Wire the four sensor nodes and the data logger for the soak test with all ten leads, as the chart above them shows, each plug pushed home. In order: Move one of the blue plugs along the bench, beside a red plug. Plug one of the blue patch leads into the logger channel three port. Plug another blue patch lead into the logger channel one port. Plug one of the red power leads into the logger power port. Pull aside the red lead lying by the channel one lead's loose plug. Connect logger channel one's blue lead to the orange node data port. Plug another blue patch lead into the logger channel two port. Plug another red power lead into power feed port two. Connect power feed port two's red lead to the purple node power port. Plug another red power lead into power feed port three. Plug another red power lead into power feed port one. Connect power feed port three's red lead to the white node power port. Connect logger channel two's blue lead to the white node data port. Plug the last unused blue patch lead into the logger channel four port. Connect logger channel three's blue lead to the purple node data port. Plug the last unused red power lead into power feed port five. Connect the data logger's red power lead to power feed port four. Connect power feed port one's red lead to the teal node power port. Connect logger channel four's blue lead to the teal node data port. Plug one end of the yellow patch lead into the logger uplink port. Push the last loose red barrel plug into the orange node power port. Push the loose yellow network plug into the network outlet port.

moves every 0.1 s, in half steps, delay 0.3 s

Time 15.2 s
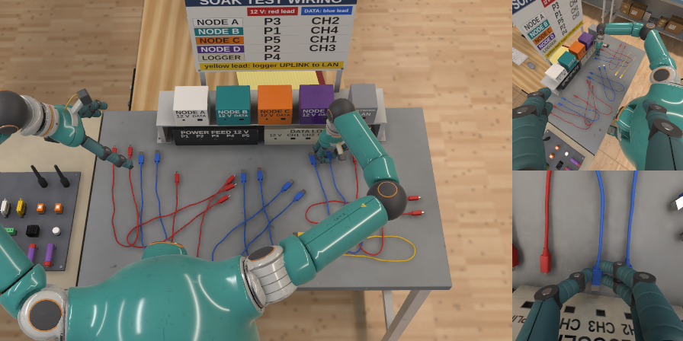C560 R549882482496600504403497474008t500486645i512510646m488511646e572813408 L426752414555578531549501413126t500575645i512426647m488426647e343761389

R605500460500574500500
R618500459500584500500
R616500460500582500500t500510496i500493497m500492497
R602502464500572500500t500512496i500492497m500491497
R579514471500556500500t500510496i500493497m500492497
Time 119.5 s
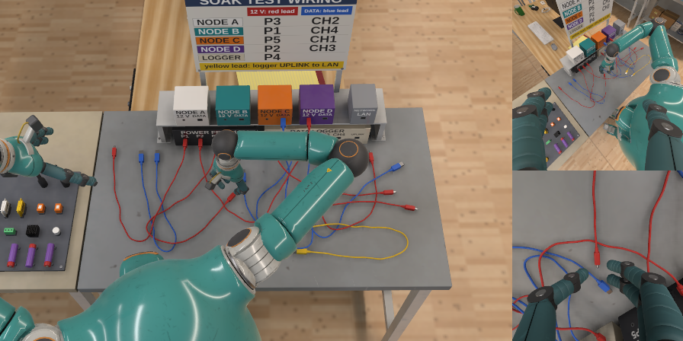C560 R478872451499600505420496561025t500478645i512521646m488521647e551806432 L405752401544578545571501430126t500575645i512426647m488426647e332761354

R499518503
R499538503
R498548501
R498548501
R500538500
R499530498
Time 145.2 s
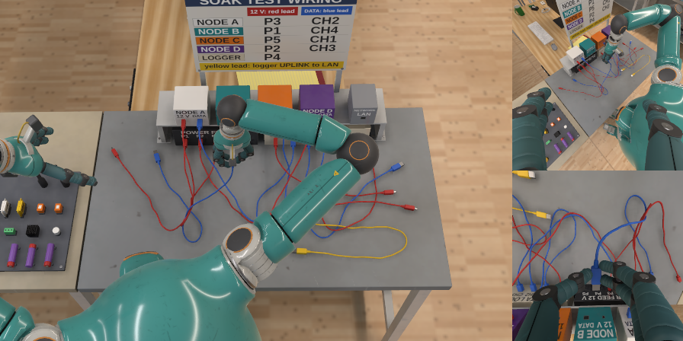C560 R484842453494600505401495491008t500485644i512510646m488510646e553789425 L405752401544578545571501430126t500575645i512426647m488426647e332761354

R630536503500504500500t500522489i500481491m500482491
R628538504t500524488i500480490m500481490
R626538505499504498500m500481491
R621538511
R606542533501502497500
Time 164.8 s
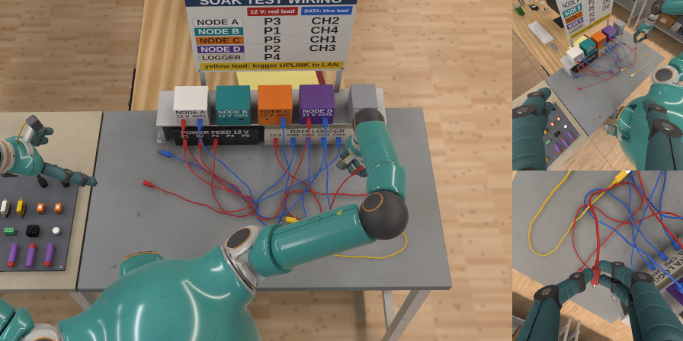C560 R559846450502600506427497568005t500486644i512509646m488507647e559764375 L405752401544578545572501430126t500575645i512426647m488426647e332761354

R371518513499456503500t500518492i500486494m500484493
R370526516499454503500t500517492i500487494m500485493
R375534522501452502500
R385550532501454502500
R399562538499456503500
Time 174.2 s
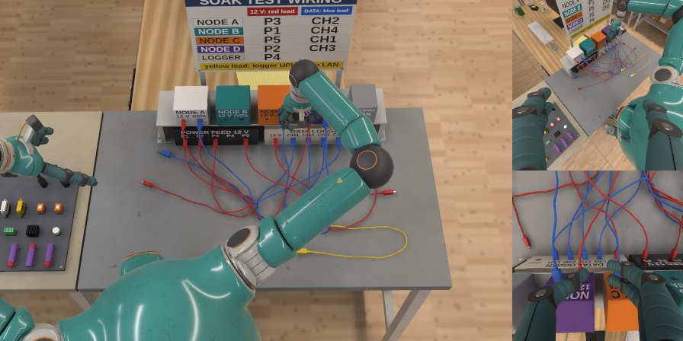C560 R528844485498600509400498495025t500479645i512521646m488521646e559782411 L405752401544578545571500430126t500575645i512426647m488426647e332761354

R582518498
R554522499499502498500
R538524500
R531528500
R539542499500500500500
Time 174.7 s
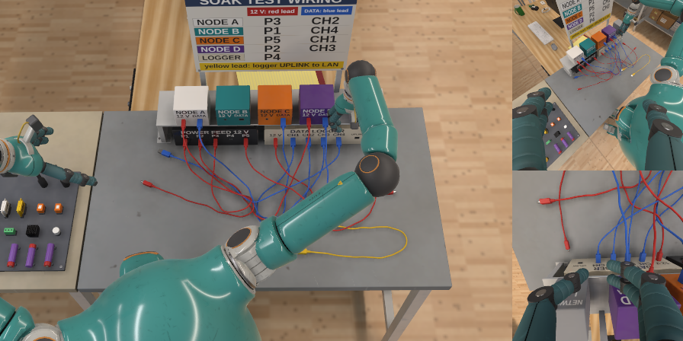C560 R559847484497600507400497496025t500479645i512521646m488521646e561779406 L405752401544578545572501430126t500575645i512426647m488426647e332761354

R551560498
R555572501498500501500
R552576500
R542564499
R529542498
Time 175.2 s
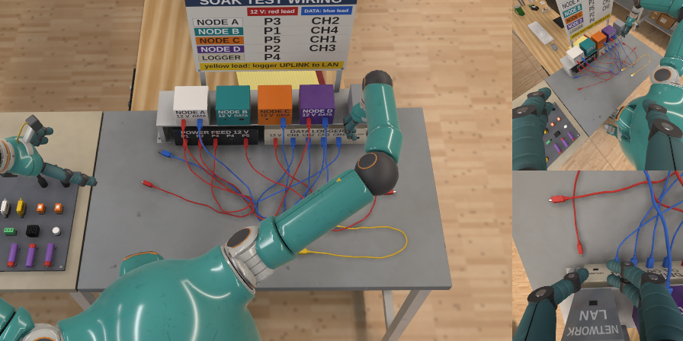C560 R570858484497600506400497497025t500479645i512521646m488521646e561782408 L405752401544578545572501430126t500575645i512426647m488426647e332761354

R513520499
hold
hold
hold
hold
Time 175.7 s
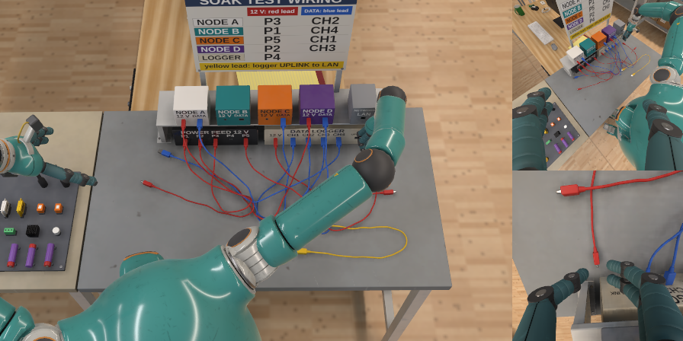C560 R580872483496600505400496497025t500479645i512521646m488521646e561788413 L405752401544578545572501430126t500575645i512426647m488426647e332761354

R501520497500496500500
R501540494500492500500
R501554494499492498500
R501556497500492500500
R499546498
R500530500
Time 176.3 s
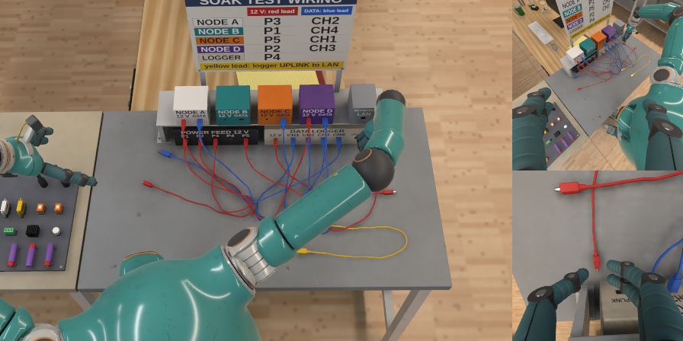C560 R580876483496600505400497494025t500479645i512521646m488521646e561789414 L405752401544578545572501430126t500575645i512426647m488426647e332761354

R502516499
hold
Rt500498501
hold
hold
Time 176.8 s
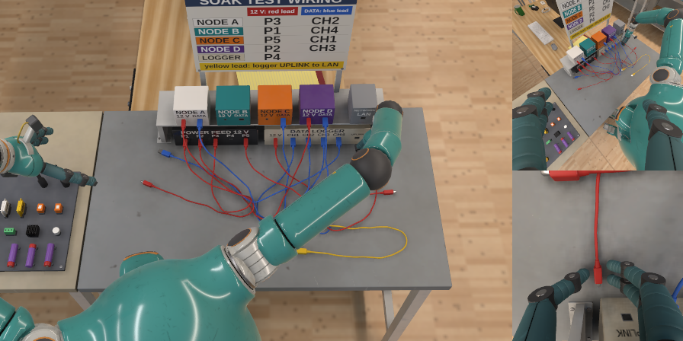C560 R580886483496600505401497490024t500480645i512521646m488521646e560793417 L405752401544578545572501430126t500575645i512426647m488426647e332761354

Rt500497501
hold
Rt500497502i500499501
Rt500501501i500496500m500497500
Rt500503501i500495500m500496500
Rt500504500i500494500m500496500
Rt500505500i500495500m500496500
R496506498498500501500t500505500i500495500m500496500
Rt500505500i500495500m500496500
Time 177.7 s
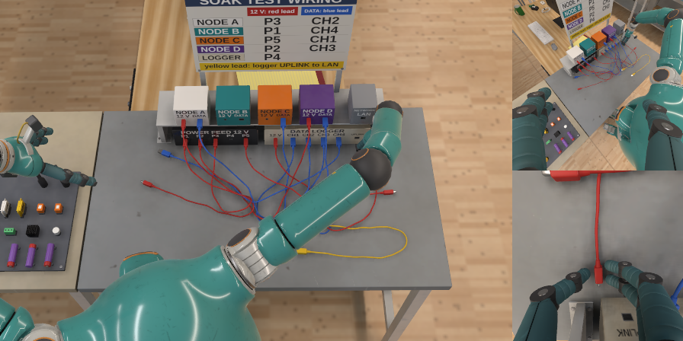C560 R580886483497600505401497490019t500481645i512517647m488518646e560793417 L405752401544578545572501430126t500575645i512426647m488426647e332761354

Rt500505500i500495500m500496500
Rt500505500i500495500m500496500
Rt500501500i500499500m500499500
Rt500506497i500495497m500496498
Rt500511495i500491496m500493497
Rt500514493i500489495m500490496
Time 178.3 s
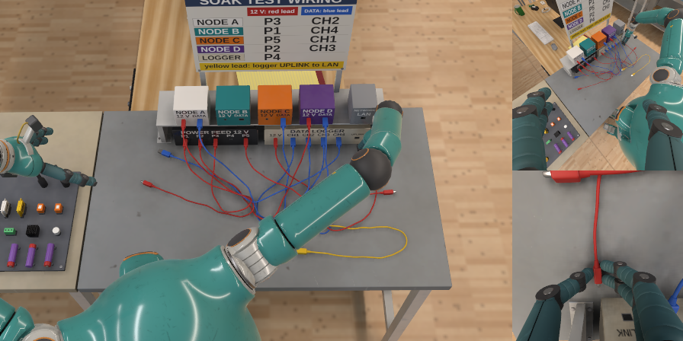C560 R580886482497600505400497490009t500486646i512512647m488513647e560793417 L405752401544578545572501430126t500575645i512426647m488426647e332761354

hold
hold
hold
R496482500t500519491i500485494m500486494
R494456499t500524487i500481491m500482491
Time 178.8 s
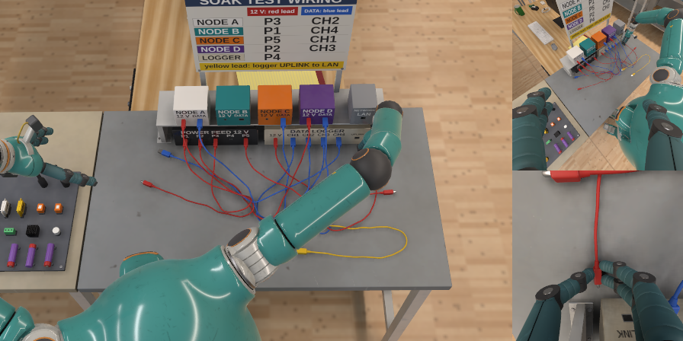C560 R580886482497600505401497490006t500488645i512510646m488512646e560793417 L405752401544578545572501430126t500575645i512426647m488426647e332761354

R492422495t500521489i500482492m500484493
R485400488500502500500t500516492i500486494m500488495
R478390476500504500500
R465392460
R451406437500502500500t500518491i500484493m500486494e503438418
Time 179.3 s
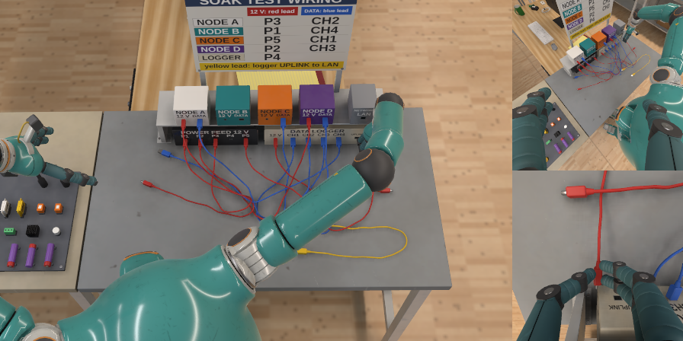C560 R579874482497600505400497491005t500489644i512510646m488511646e561788414 L405752401544578545572501430126t500575645i512426647m488426647e332761354

R439422418499504503500t500521489i500482492m500484493e498438407
R433432412t500523487i500480490m500482491
R428438416498502501500
R419460435498502501500m500483492
R407482457499504503500e493484459
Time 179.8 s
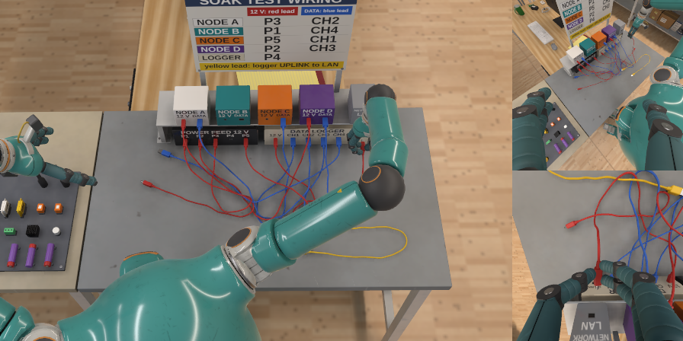C560 R566848466497600506400497494004t500489644i512511646m488511646e561771394 L405752401544578545571501430126t500575645i512426647m488426647e332761354

R389504478e503502493
R377516493498502501500t500520490i500482492m500484493
R370524500498502501500t500515493i500486494m500488495
R367530503499502503500t500518491i500484493m500486494
R372544515499504503500t500517491i500485493
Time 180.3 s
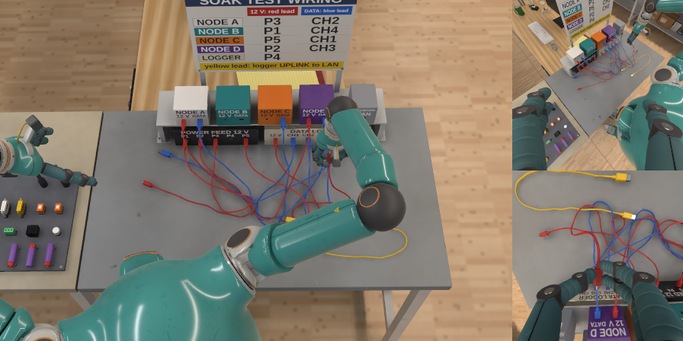C560 R540842453497600506400497496004t500490644i512511646m488511646e558763379 L405752401544578545571501430126t500575645i512426647m488426647e332761354

R384560530t500516492i500486494m500488495
R397572546
R409574555501502502500t500518491i500484493m500486494
R422562556501504502500t500517491
R438542551t500518491
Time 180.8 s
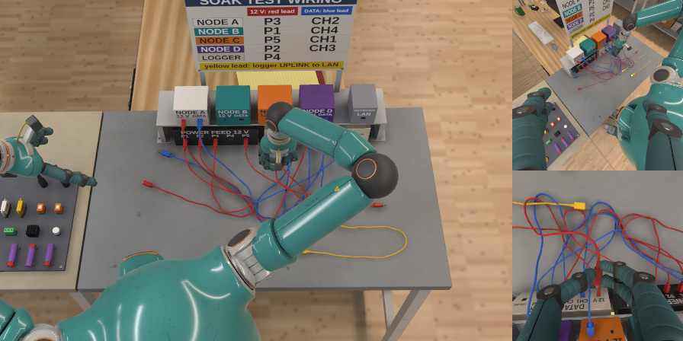C560 R507854458497600506400498498005t500489644i512511646m488511646e558771400 L405752401544578545572501430126t500575645i512426647m488426647e332761354

R455524540t500521489i500482492m500484493
R468516528t500520490i500483492
R470516528502502499500t500517491i500485493m500486494
R465520534t500516493i500486494m500487495
R456532539
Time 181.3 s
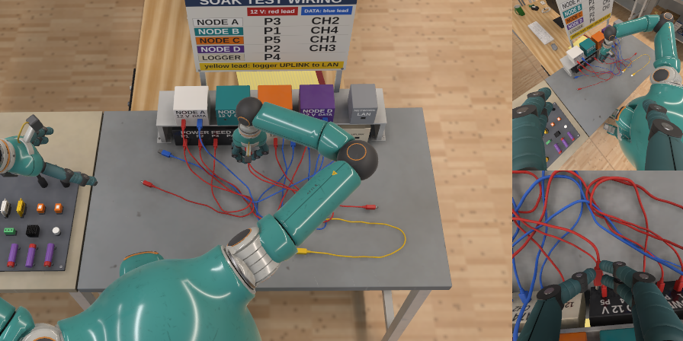C560 R490866472497600506400497500004t500489644i512510646m488511646e555800427 L405752401544578545572501430126t500575645i512426647m488426647e332761354

R450542541t500516492
R456542532
R471532521
R485518510i500485494m500487494
hold
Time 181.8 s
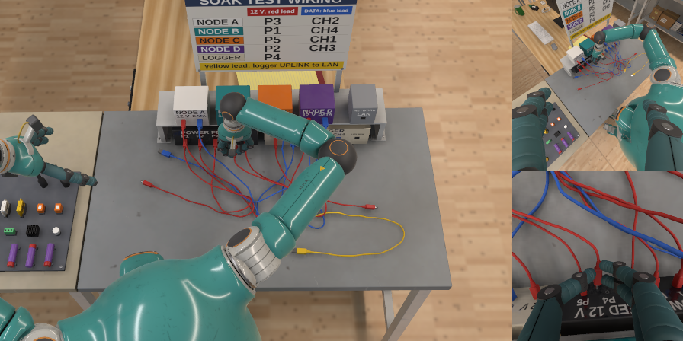C560 R479875482497600506400497501005t500489645i512511646m488512646e545814438 L405752401544578545572501430126t500575645i512426647m488426647e332761354

hold
hold
hold
R502502506501494502500
R501502513501486502500
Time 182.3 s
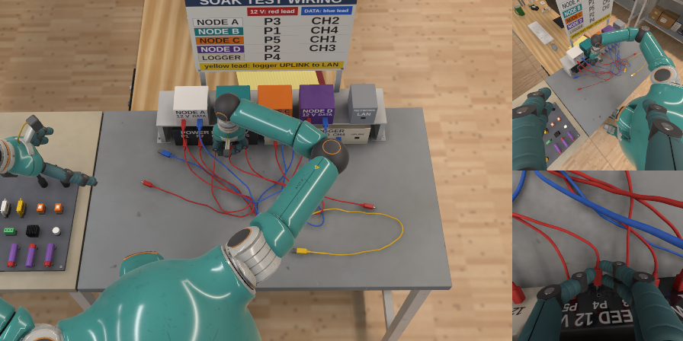C560 R476878484497600506400497501005t500489644i512510647m488512646e541818441 L405752401544578545572501430126t500575645i512426647m488426647e332761354

R503502517498484501500
R501502516498488501500
R500502514501494502500
R500500514
R500500512504500500500
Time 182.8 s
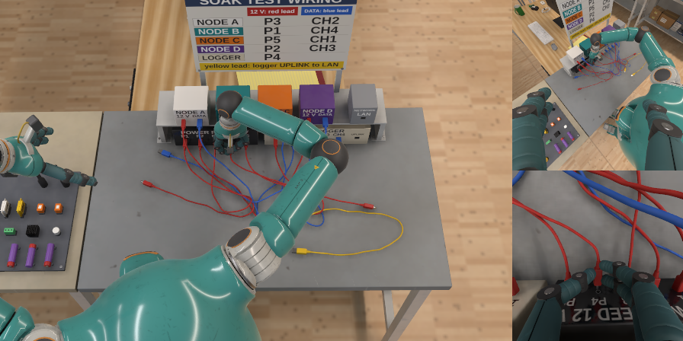C560 R477878486496600505400496492005t500489644i512510647m488512646e541819441 L405752401544578545572501430126t500575645i512426647m488426647e332761354

R500500512506500498500
R500498514507500500500t500519490i500483492m500484493
R500498519507500500500t500521489i500481491m500482492
R501498521t500524487i500479490m500481491
R502498522
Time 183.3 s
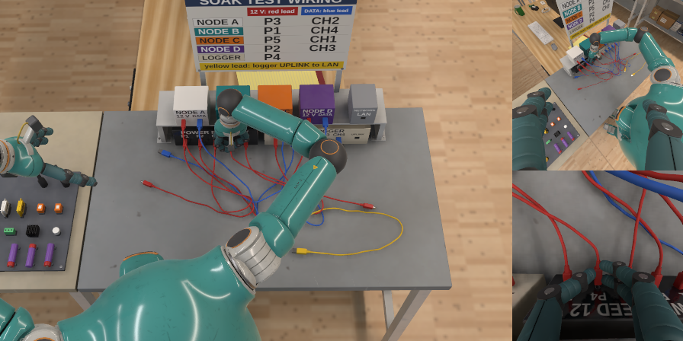C560 R476879489496600508401497490005t500489644i512510647m488512646e540819441 L405752401544578545572501430126t500575645i512426647m488426647e332761354

R501498521
hold
hold
R502498511t500520489i500482491m500483492
R502498506t500508495i500493496m500493496
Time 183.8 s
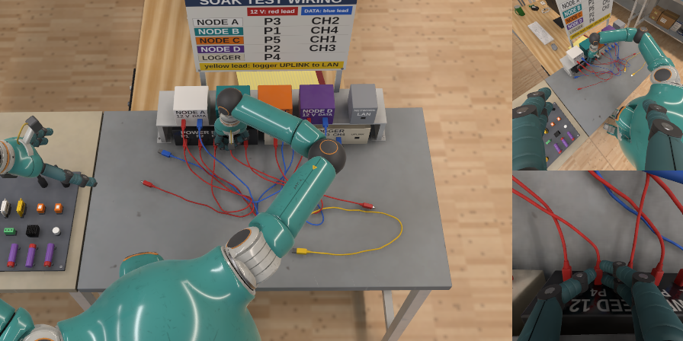C560 R476879490496600509401497489004t500490644i512511647m488512646e540820442 L405752401544578545571501430126t500575645i512426647m488426647e332761354

R501494502t500494500i500505499m500504499
R501486497t500489501i500509500m500508500
R501472490t500488502i500510501m500509501
R500458481t500493501m500506501
R491432478500496500500i500503500
R481410477500490500500
